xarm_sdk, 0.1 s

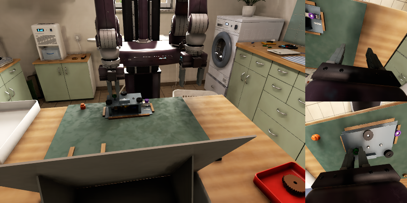R 339 -175 98, 0 0 -100, 0 100 0, 18. L 379 137 148, 0 0 -100, 0 100 0, 65. Base. Camera 1026 -135 444, -86 15 -49, 17 99 1
right.set_servo_cartesian([339.4, -175.5, 98.5, 179.9, 0.1, 179.9])
right.set_gripper_position(162)
left.set_servo_cartesian([379.4, 136.5, 147.8, -179.8, 0.0, 179.8])
left.set_gripper_position(584)
base.move(0.0, 0.0, 0.0)

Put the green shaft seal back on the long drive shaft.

right.set_servo_cartesian([340.0, -176.1, 96.4, 179.9, 0.0, 179.9])
right.set_gripper_position(140)
left.set_servo_cartesian([380.2, 136.3, 147.8, -179.8, -0.1, 179.8])
base.move(0.1, 0.0, 0.0)
